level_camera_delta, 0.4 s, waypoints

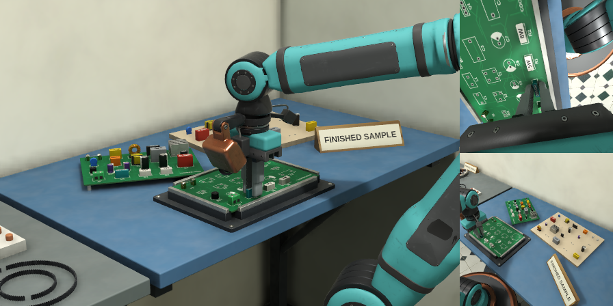R 37 555 1398, 0 100 0, 71 0 -71, 14. Base. Camera 601, 0 33 95, 100 1 0

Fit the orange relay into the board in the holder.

R500483500500500500508 B500500500
